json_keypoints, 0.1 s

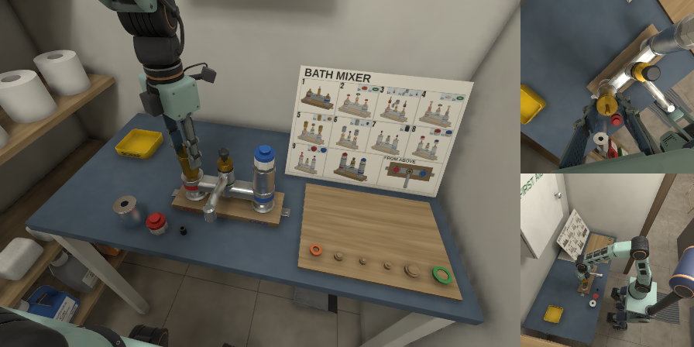R 447 24 154, -1 -1 -100, -48 -88 1, 40. Base. Camera 62 -217 528, 69 12 -71, 19 -98 2
{"arm": {"points": [447.5, 24.7, 274.2, 460.8, 49.9, 153.9, 432.2, -2.4, 154.6]}, "base": [0.0, 0.0, 0.000]}

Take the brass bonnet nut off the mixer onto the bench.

{"arm": {"points": [447.5, 24.5, 274.7, 458.6, 46.0, 154.5, 434.7, 1.5, 155.0]}, "base": [-0.1, -0.1, 0.000]}
